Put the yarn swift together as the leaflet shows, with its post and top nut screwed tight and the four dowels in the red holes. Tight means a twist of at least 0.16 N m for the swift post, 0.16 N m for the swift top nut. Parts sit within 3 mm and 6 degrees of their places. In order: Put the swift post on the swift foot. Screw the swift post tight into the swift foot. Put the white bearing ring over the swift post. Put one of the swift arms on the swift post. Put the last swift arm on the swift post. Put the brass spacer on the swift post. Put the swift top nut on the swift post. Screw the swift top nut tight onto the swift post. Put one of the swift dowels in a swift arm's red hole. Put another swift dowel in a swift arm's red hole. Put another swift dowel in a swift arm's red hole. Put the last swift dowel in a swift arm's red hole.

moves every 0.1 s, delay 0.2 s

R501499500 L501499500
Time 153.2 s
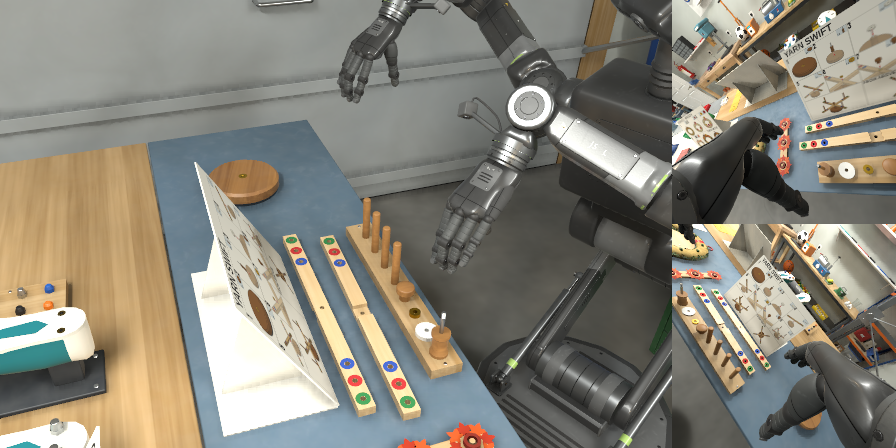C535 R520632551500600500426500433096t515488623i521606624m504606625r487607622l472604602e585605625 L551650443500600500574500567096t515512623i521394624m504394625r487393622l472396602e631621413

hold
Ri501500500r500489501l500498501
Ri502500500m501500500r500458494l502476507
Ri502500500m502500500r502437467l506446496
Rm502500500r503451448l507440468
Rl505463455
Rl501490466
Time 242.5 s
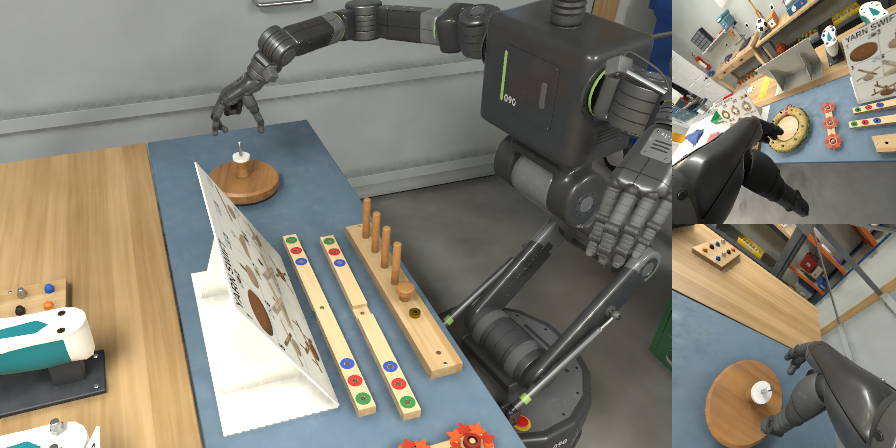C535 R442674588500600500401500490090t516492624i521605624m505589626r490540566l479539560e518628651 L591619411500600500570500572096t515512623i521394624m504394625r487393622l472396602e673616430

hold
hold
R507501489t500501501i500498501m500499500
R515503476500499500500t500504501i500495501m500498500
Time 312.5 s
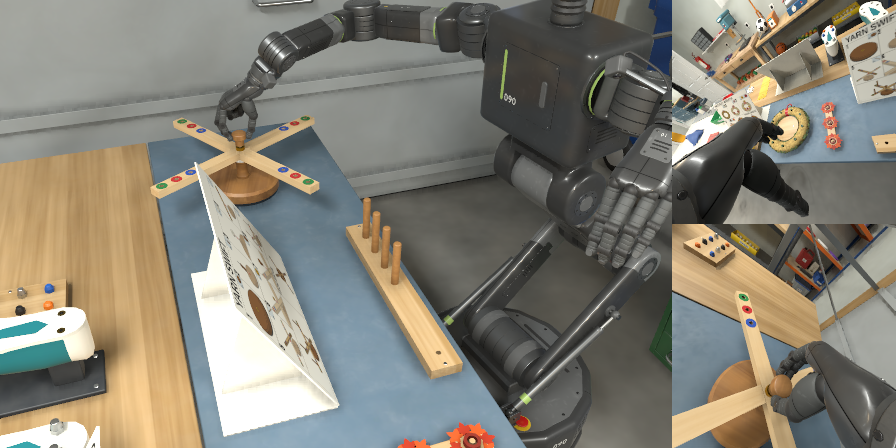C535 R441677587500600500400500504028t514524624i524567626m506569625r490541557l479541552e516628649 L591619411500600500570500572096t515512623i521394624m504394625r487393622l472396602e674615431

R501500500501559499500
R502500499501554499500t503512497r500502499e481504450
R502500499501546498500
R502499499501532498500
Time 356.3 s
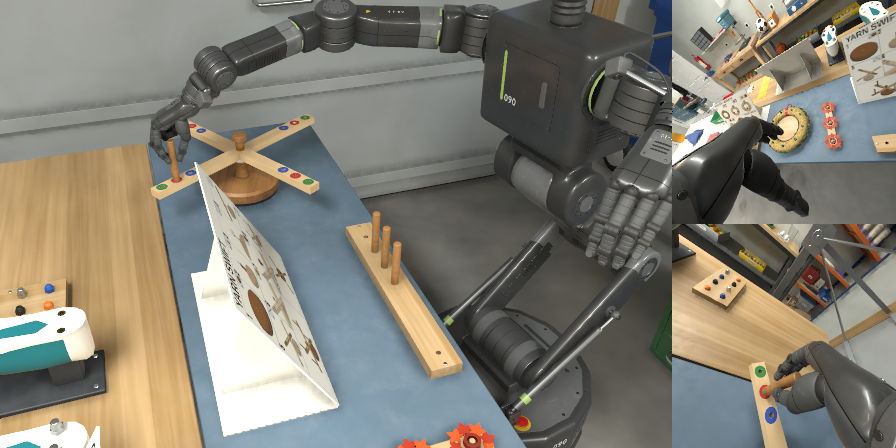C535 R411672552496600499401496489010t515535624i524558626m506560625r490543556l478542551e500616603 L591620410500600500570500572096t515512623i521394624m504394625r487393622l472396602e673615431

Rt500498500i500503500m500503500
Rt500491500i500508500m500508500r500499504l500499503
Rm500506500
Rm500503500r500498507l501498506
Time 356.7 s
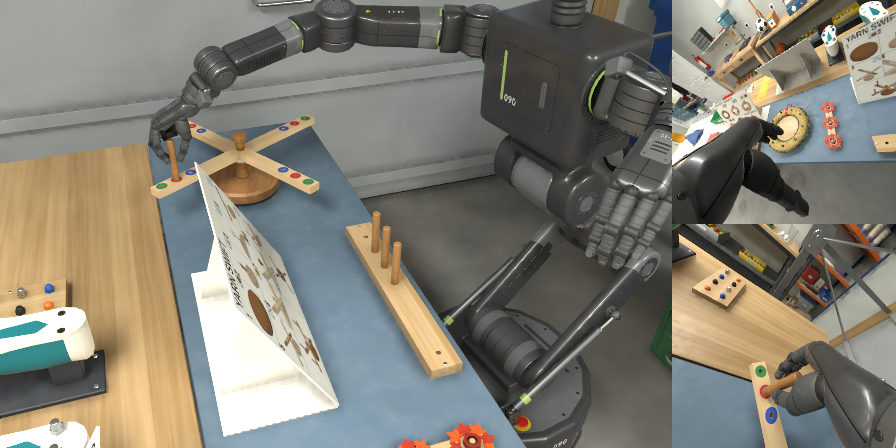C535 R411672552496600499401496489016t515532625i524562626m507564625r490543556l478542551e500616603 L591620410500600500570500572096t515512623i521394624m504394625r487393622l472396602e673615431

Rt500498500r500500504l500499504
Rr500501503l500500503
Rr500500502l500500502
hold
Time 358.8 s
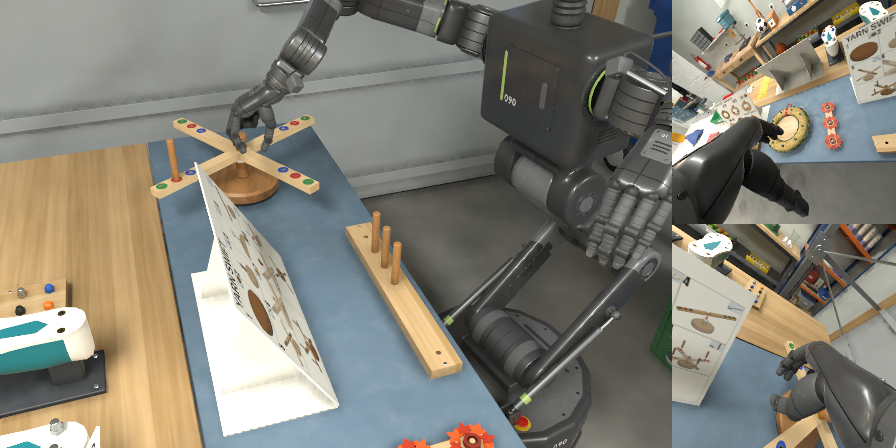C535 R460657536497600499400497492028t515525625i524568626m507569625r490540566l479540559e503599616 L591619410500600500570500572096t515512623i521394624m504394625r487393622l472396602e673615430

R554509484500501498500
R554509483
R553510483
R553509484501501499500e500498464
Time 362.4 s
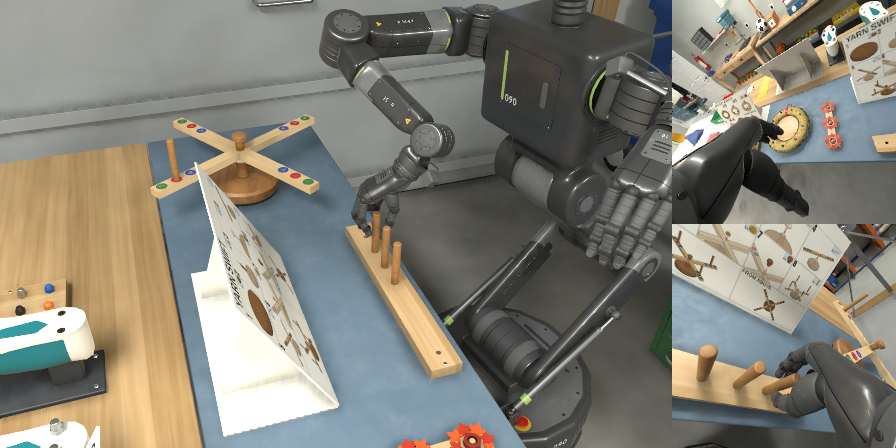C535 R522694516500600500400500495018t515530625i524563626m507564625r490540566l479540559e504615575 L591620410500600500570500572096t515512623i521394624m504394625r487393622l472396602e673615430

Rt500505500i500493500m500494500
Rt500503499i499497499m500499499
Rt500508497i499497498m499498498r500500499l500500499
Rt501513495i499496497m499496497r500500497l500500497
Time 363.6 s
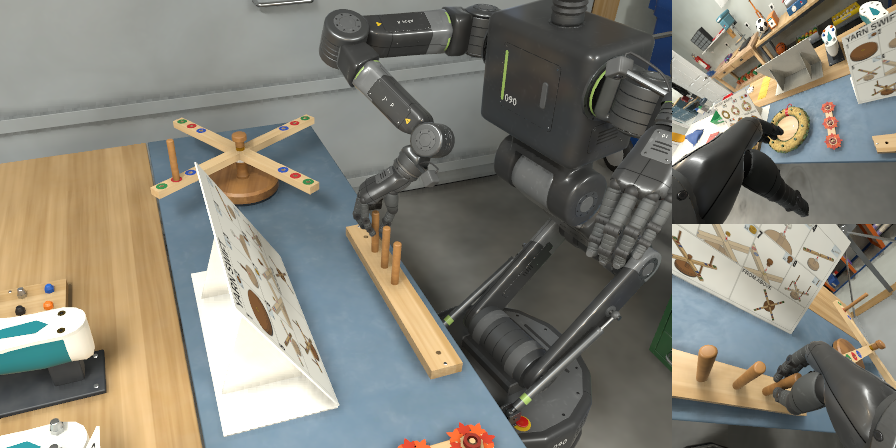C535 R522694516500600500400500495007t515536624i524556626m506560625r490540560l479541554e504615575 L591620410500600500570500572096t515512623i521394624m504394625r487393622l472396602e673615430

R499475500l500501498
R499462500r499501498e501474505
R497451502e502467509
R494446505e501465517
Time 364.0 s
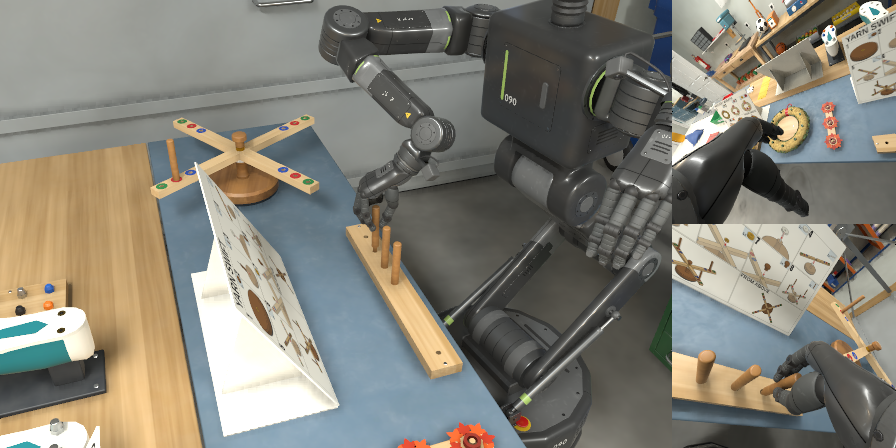C535 R521689516500600499400500496007t515536624i524556626m506560625r490541558l479541552e504612576 L591620410500600500570500572096t515512623i521394624m504394625r487393622l472396602e673615430

R485446510i498495498r500502499l500500499
R475451516
R465461522
R457473526
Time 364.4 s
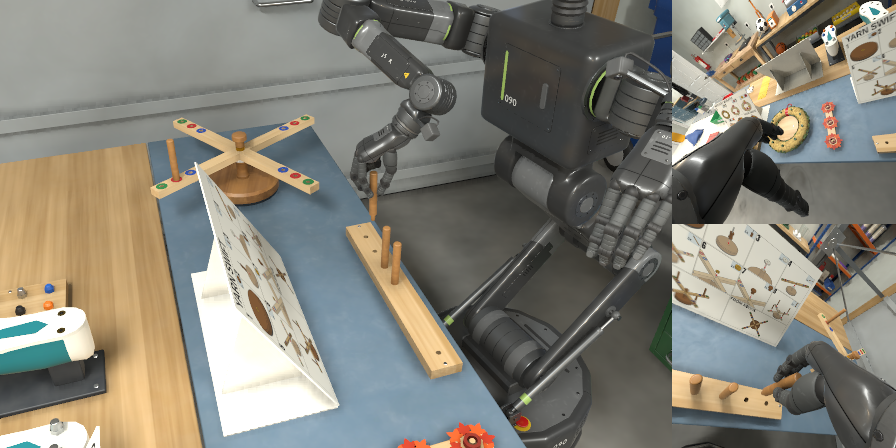C535 R519668518500600499400500495007t515536624i524556625m506560625r490542556l478542551e504598584 L591620410500600500570500572096t515512623i521394624m504394625r487393622l472396602e673615430

R452484529e500497547
R450492531e502500547
R451496532
R451497533
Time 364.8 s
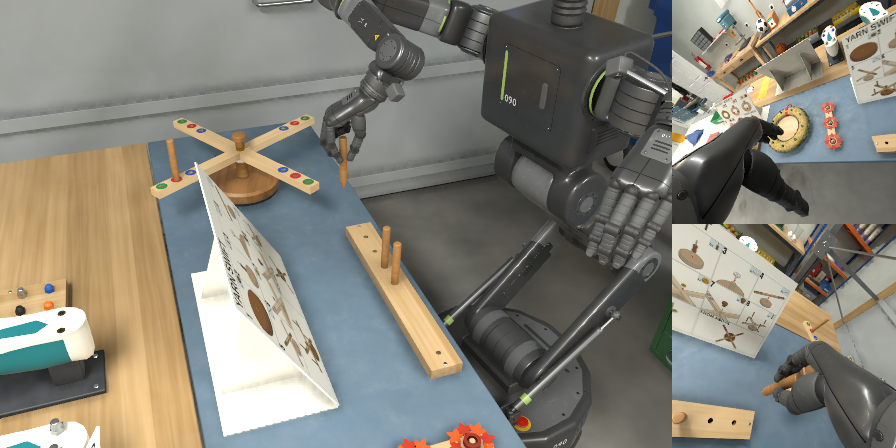C535 R502656528500600500400500496007t515536624i523556625m506560625r490543555l478542551e503594604 L591619410500600500570500572096t515512623i521394624m504394625r487393622l472396602e673615430

R451496534
R453497536
R454497537e509507534
R454497539e510506531
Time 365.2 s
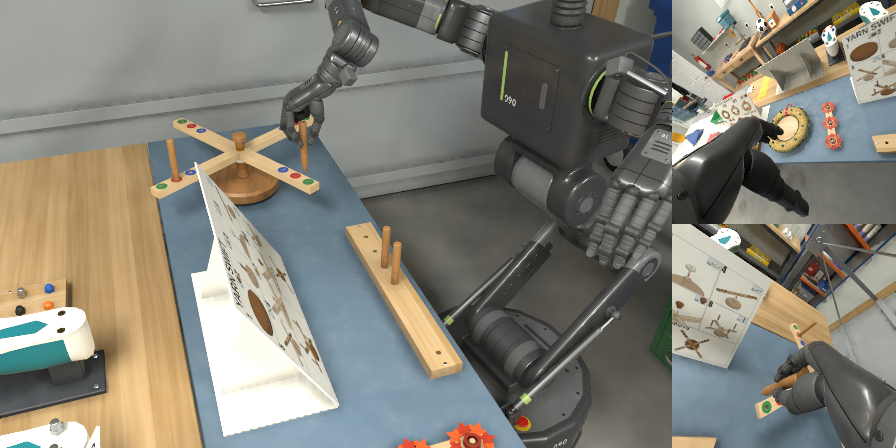C535 R481655541501600500400501495007t515536624i523556625m506560625r490543555l478542551e505597622 L591620410500600500570500572096t515512623i521394624m504394625r487393622l472396602e673616430

R456496540e510506527
R458497541
R459496542500500501500
R460497543
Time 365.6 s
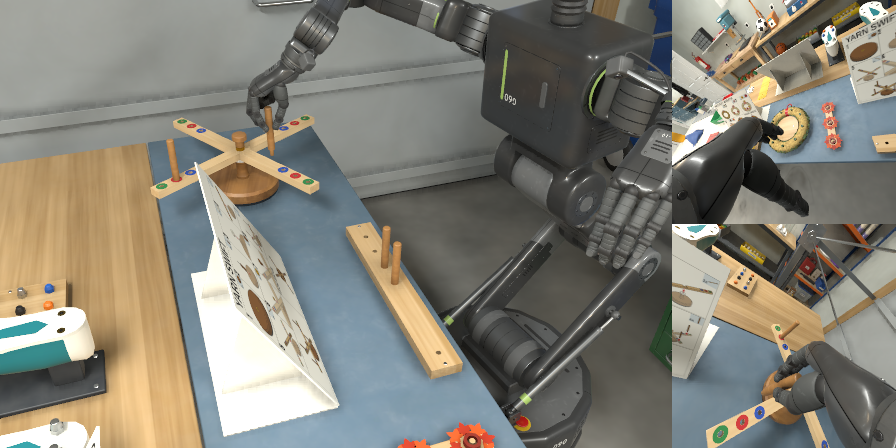C535 R463654557501600500400501495007t515536624i523556625m506560625r490543555l478542551e509600635 L591620410500600500570500572096t515512623i521394624m504394625r487393622l472396602e674615431

R460497544
R461497545e507505513
R461497545e506502510
R461496544e504501506
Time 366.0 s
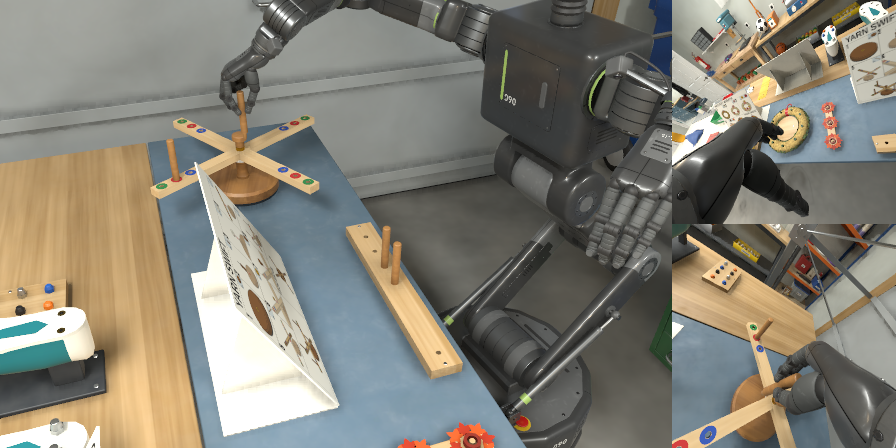C535 R446653574501600500400501495007t515536624i523556625m506560625r490543555l478542551e513604643 L591619410500600500570500572096t515512623i521394624m504394625r487393622l472396602e673615431

R461496544
R461497545
R462497544
R462496543
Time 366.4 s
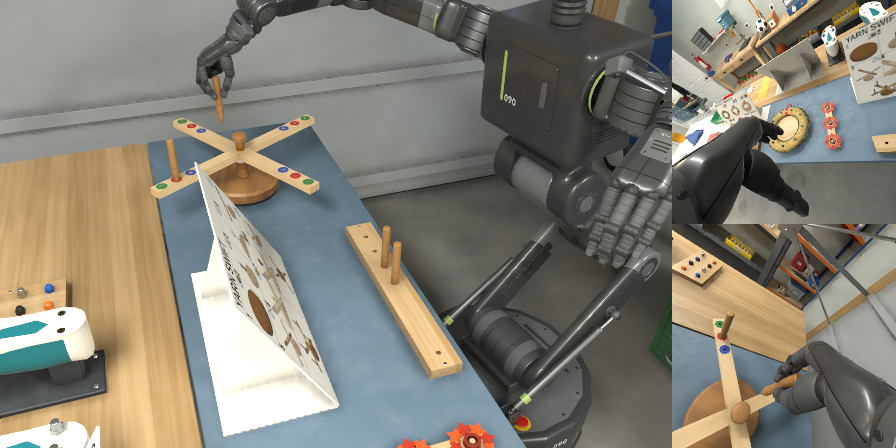C535 R429651593501600500400501495007t515536624i523556625m506560625r490543555l478542551e514605646 L591619411500600500570500572096t515512623i521394624m504394625r487393622l472396602e673615430

R463501542
R465509540
R473518530
R486524515
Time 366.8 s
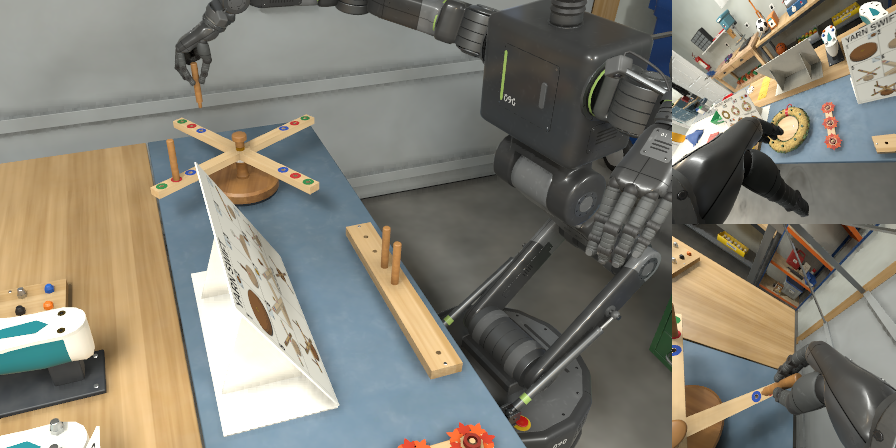C535 R413651611501600499400501495007t515536624i523556625m506560625r490543555l478542551e511607641 L591619411500600500570500572096t515512623i521394624m504394625r487393622l472396602e673615430

R496522504e499505497
Re501500501
R501501500
hold
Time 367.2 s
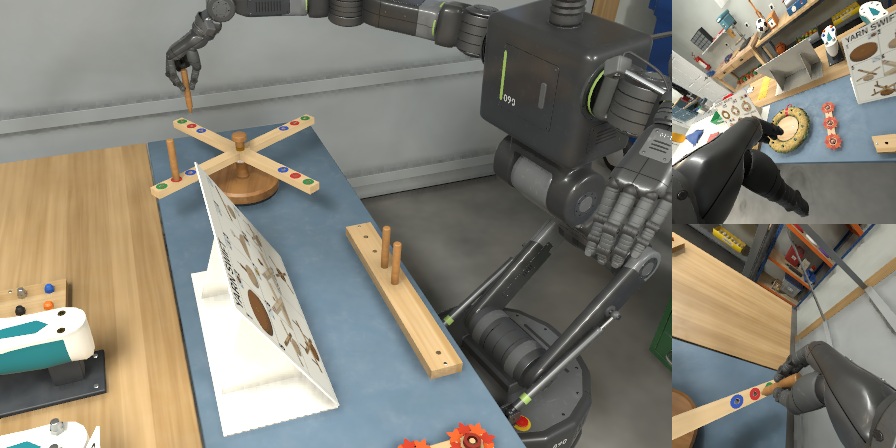C535 R406660620501600500400501495007t515536624i523556625m506560625r490543555l478542551e507612635 L591619411500600500570500572096t515512623i521394624m504394625r487393622l472396602e673615430

hold
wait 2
R501499499
hold
hold
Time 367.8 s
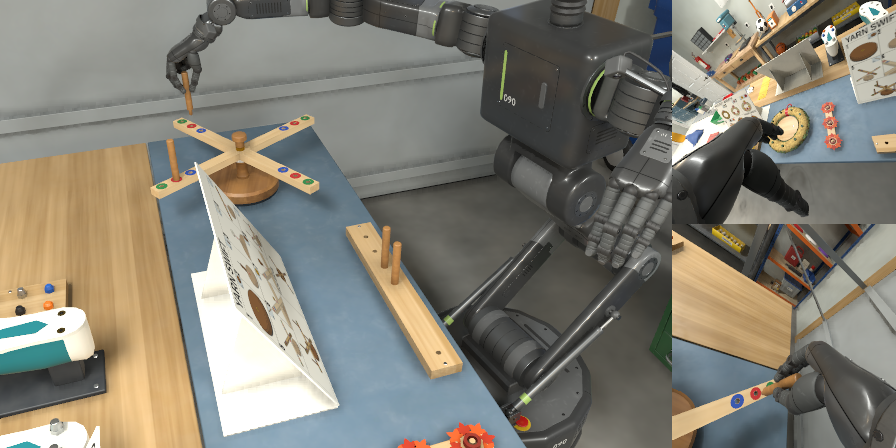C535 R406660620500600500400500495007t515536624i523556625m506560625r490543555l478542551e507611635 L591619411500600500570500572096t515512623i521394624m504394625r487393622l472396602e673615430

R501498500
hold
hold
R500508499500500501500
R500516498
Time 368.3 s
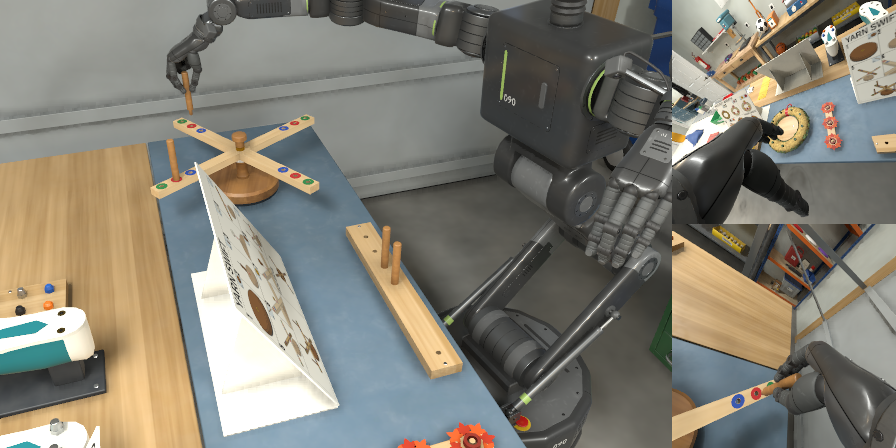C535 R406660619500600500400500495007t515536624i523556625m506560625r490543555l478542551e507611635 L591619411500600500570500572096t515512623i521394624m504394625r487393622l472396602e673615430

R500518498500500501500t500510497i499495498
R500512499
R500506500
hold
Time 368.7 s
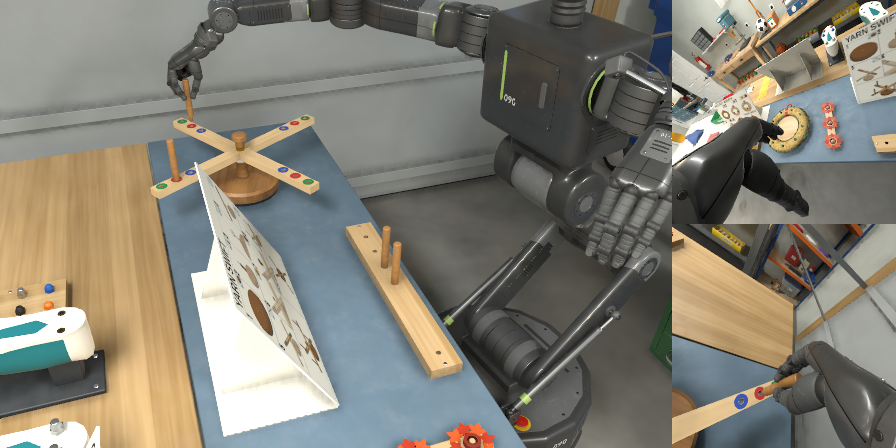C535 R406665619499600500400499495007t515536624i523556625m506560625r490543555l478542551e507613635 L591619411500600500570500572096t515512623i521394624m504394625r487393622l472396602e673615430

hold
hold
R501500499501500500500
R501501499502500500500
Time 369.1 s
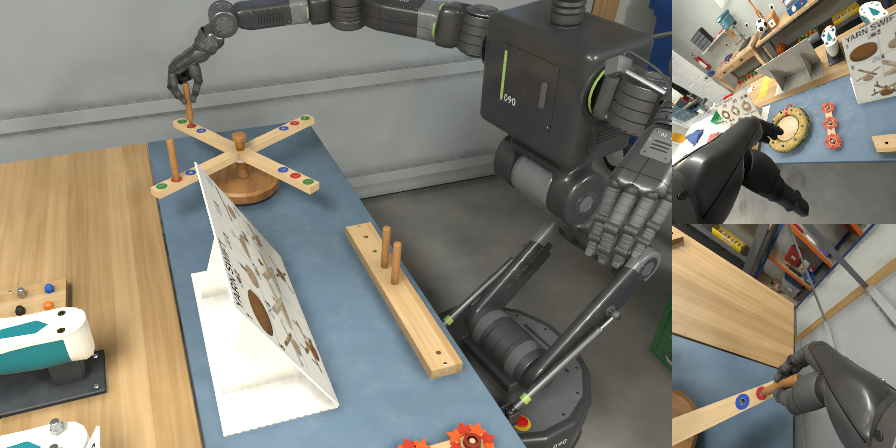C535 R406667619499600500400499495007t515535624i523556625m506560625r490543555l478542551e507614635 L591619411500600500570500572096t515512623i521394624m504394625r487393622l472396602e673615430

R500502499
R500503500
R501505501
R501506501
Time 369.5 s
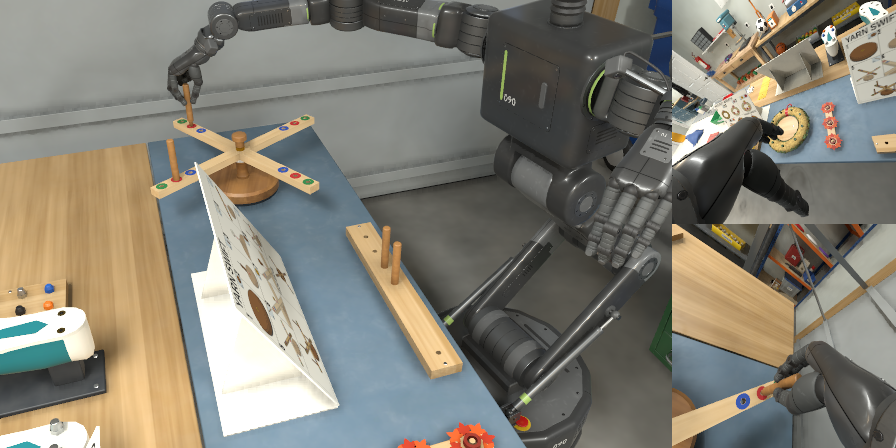C535 R406668618499600501400499495007t515535624i523556625m506560625r490543555l478542551e507614635 L591619411500600500570500572096t515512623i521394624m504394625r487393622l472396602e673615430

R501508500
R500508500
hold
hold
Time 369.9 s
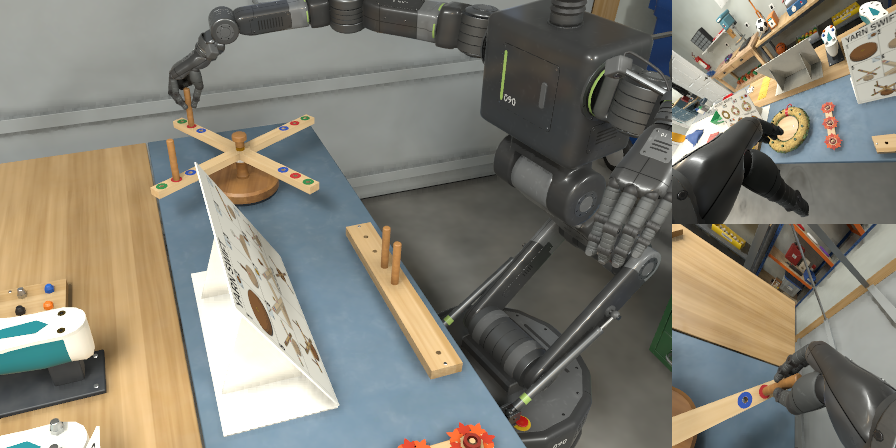C535 R406671618499600501400499495007t515535624i523556625m506560625r490543555l478542551e507616635 L591619411500600500570500572096t515512623i521394624m504394625r487393622l472396602e673615430

R501499500
hold
hold
Rt500505499i500498500m500497499
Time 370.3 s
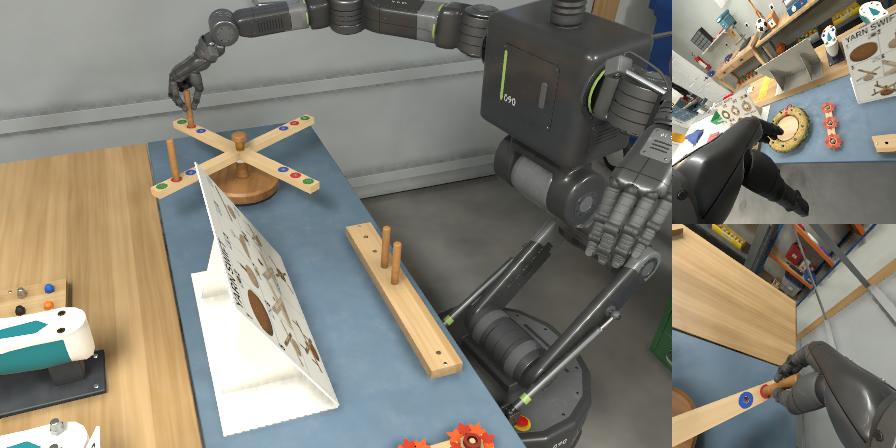C535 R406672618499600501400499495007t515535624i523556625m506560625r490543555l478542551e507616635 L591619411500600500570500572096t515512623i521394624m504394625r487393622l472396602e673615430

Rt499500500i500499500m500499500
Rt500499500i500501500m500501500
Rt500499500i500502500m500502500
Rt500498500i500503500m500502500
Rt500498500i500503500m500503500
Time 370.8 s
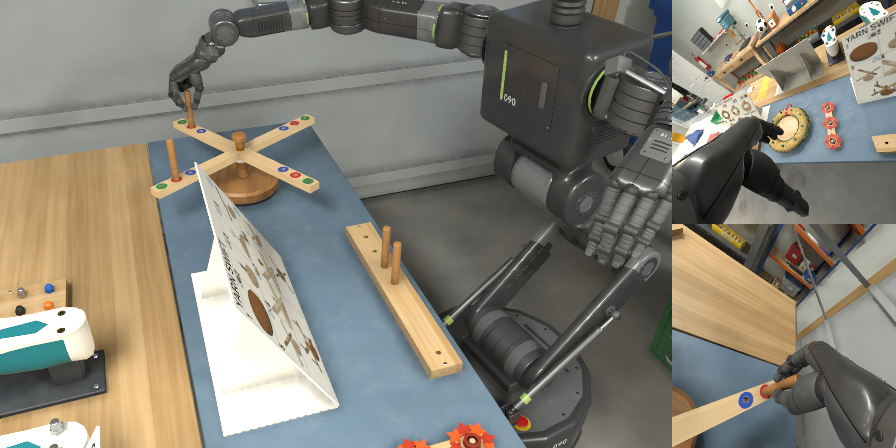C535 R406672618499600501400499495010t514534625i524556626m506561626r490543555l478542551e507616635 L591619411500600500570500572096t515512623i521394624m504394625r487393622l472396602e673615430

Rt501492500i500510500m500508500r500498504l500499503
Rm500506500
Ri500507500m500503500r500498507l501498506
Rr500500504l501499503
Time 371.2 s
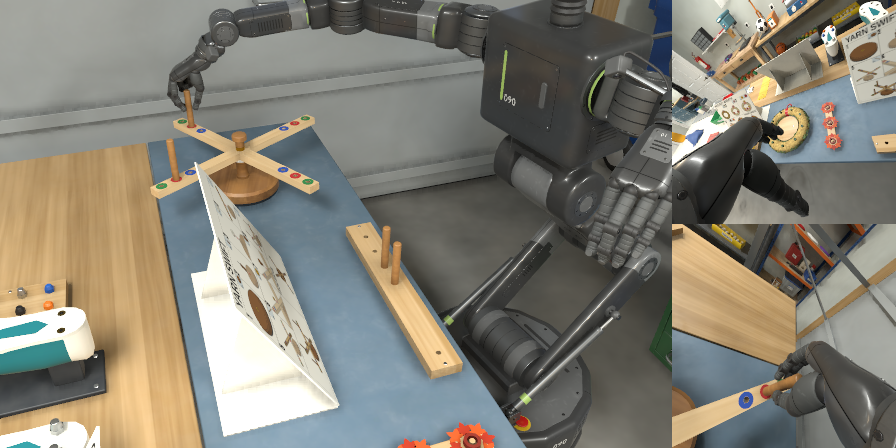C535 R406672618499600501400499495018t514530625i524561626m506565625r490543556l478541551e507616635 L591619411500600500570500572096t515512623i521394624m504394625r487393622l472396602e673615430

Rr500500504
Rl500500502
Rr500500502
Rr500500502
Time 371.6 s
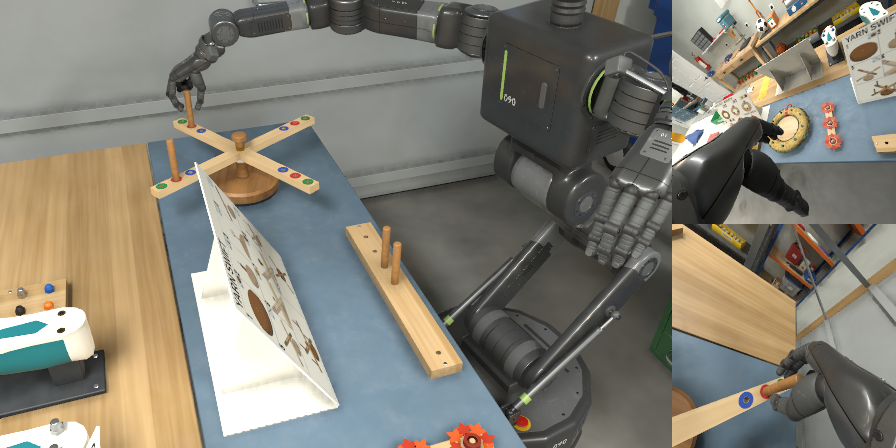C535 R406672618499600501400499495028t515525625i524568626m506568625r490541563l478540556e507616635 L591619411500600500570500572096t515512623i521394624m504394625r487393622l472396602e673615430

Rl501500502
Rr500499501
hold
R501497500
R500486500
R500471500
R501456499
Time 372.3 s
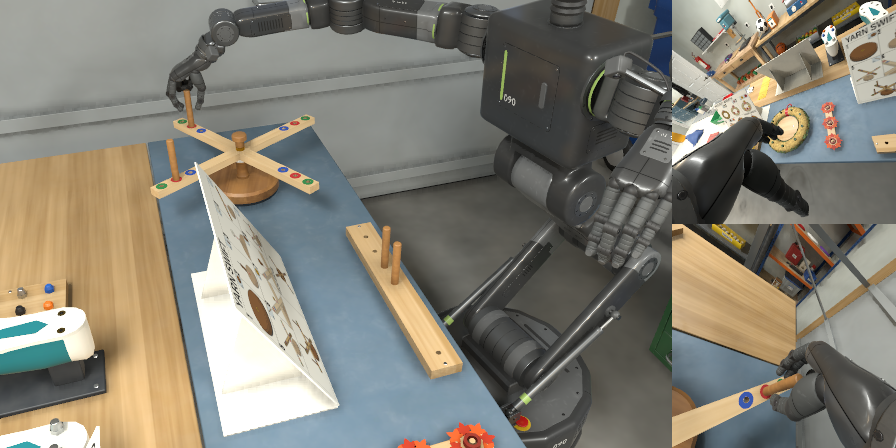C535 R406672618499600501400499495028t515525625i524568626m506568625r490540566l479540559e507616635 L591619411500600500570500572096t515512623i521394624m504394625r487393622l472396602e673615430

R506450496
R518460484500501499500e508479513
R530475472500502499500e514484521
R538492464500502500500e514491523
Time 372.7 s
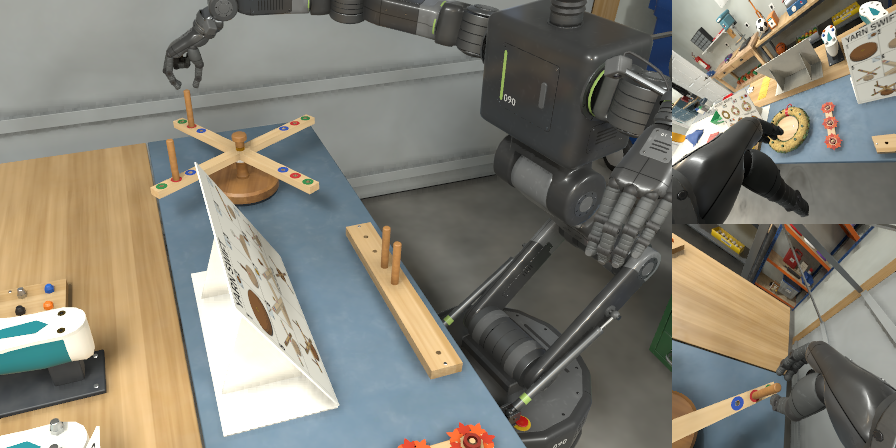C535 R407654617499600501400499496028t515525625i524568626m506568625r490540566l479540559e508610636 L591619411500600500570500572096t515512623i521394624m504394625r487393622l472396602e673615430

R541502462500502500500e512498520
R542507460e510499515
R542506459499502499500e506499509
R542507460e503499504
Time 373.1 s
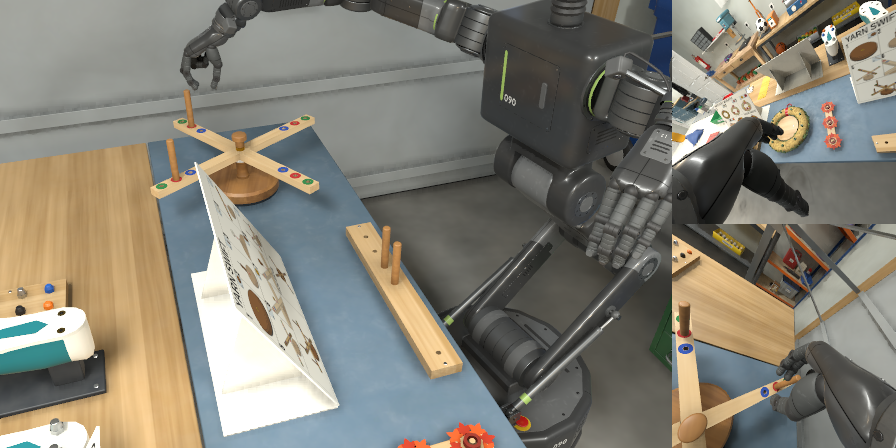C535 R423652602499600502400499498028t515525625i524568626m506568625r490540566l479540559e513606645 L591619411500600500570500572096t515512623i521394624m504394625r487393622l472396602e673616430

R542507460500502499500e500497499
R541507461500502499500e498496496
R541506460e496496493
R542507460500501499500e493496488
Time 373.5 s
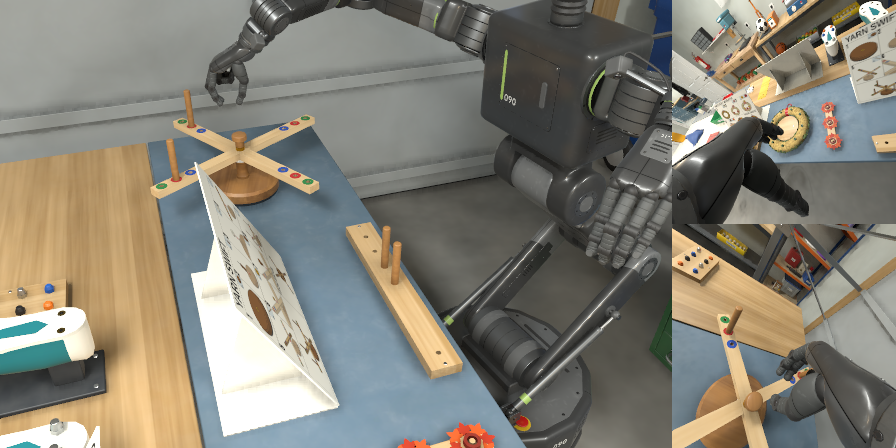C535 R440655586499600501400499501028t515525625i524568626m506568625r490540566l479540559e515605647 L591619411500600500570500572096t515512623i521394624m504394625r487393622l472396602e673615431

R541507461500502499500e491495484
R541507461500502499500e489494479
R541507460499502499500e488492474
R542507460499502499500
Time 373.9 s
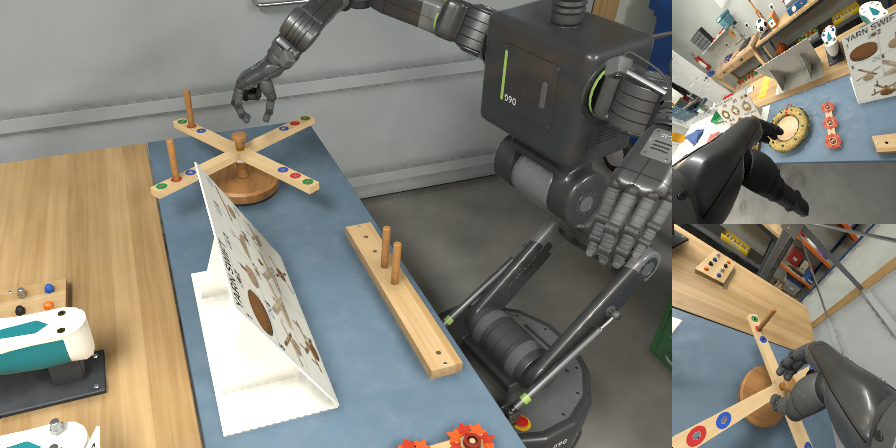C535 R457657569499600501400499504028t515525625i524568626m506568625r490540566l479540559e513603643 L591619410500600500570500572096t515512623i521394624m504394625r487393622l472396602e673615431

R541506461500502499500
R541506461
R541506461500502500500e488493457
R541507462e490492454
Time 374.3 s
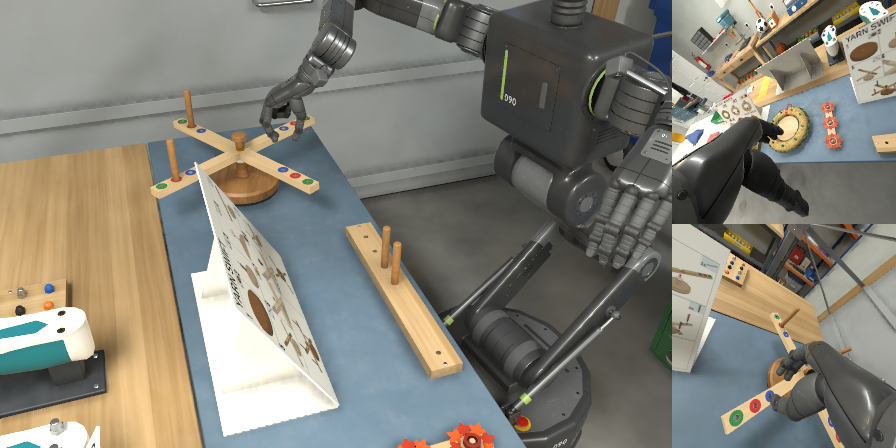C535 R475660552499600501400499507028t515525625i524568626m506568625r490540566l479540559e507601631 L591620410500600500570500572096t515512623i521394624m504394625r487393622l472396602e673615430

R541507462500502499500
R542507461500502499500
R542506461
R541506462499502499500e501501446
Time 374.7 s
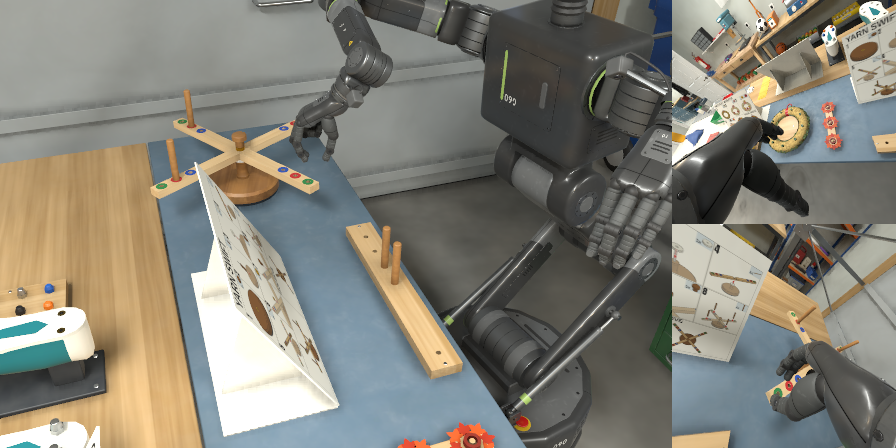C535 R492663536499600501400499510028t515525625i524568626m506568625r490540566l479540559e503598612 L591620410500600500570500572096t515512623i521394624m504394625r487393622l472396602e673615430

R541506462499502499500e505499444
R540506462500502500500
R540507462500502500500
R540510463
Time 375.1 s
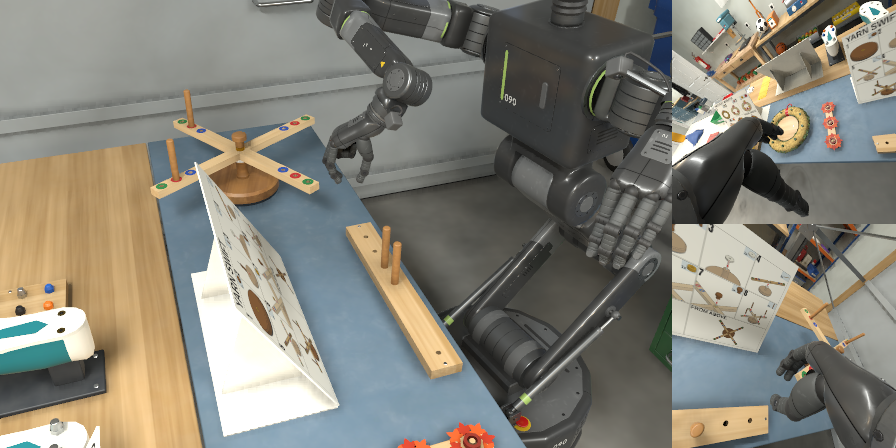C535 R509666519500600500401500512028t515525625i524568626m506568625r490540566l479540559e503599589 L591620410500600500570500572096t515512623i521394624m504394625r487393622l472396602e673615430

R537514467500501499500
R525519478499501499500e514513465
R512522490499501500500
R503516498
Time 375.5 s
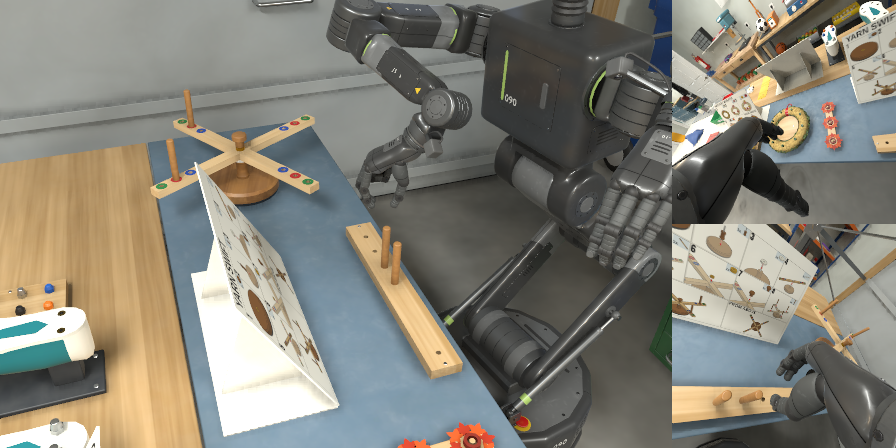C535 R525671504500600501401500515028t515525625i524568626m506568625r490540566l479540559e509603567 L591620410500600500570500572096t515512623i521394624m504394625r487393622l472396602e673615430

hold
hold
hold
hold
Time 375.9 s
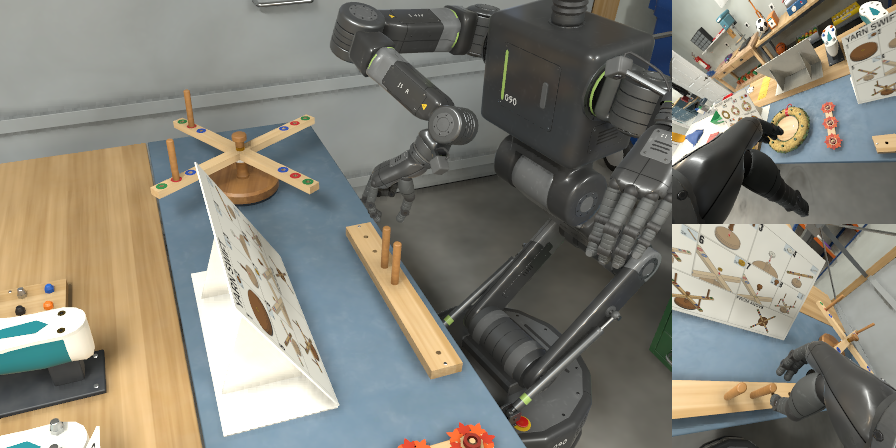C535 R526677503500600500401500515028t515525625i524568626m506568625r490540566l479540559e510606562 L591620410500600500570500572096t515512623i521394624m504394625r487393622l472396602e673615430

hold
hold
R500499502
hold
hold
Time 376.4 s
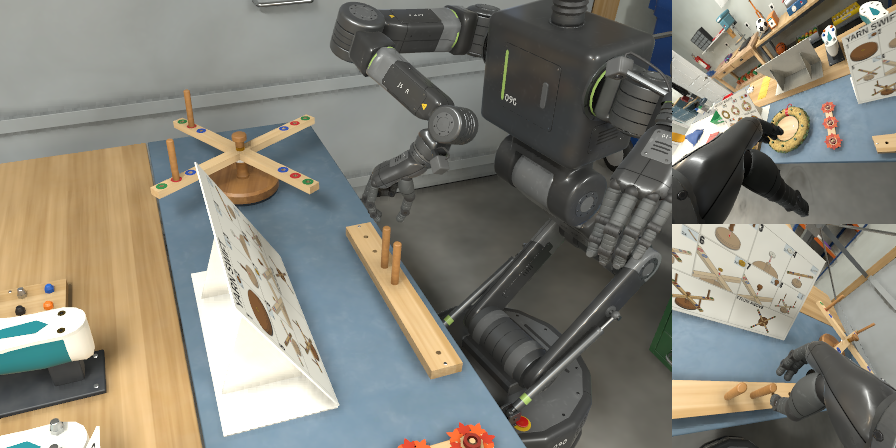C535 R526677502500600500401500515028t515525625i524568626m506568625r490540566l479540559e510606562 L591620410500600500570500572096t515512623i521394624m504394625r487393622l472396602e673615430

hold
R499512502
R498525502
R499533502
R499532502
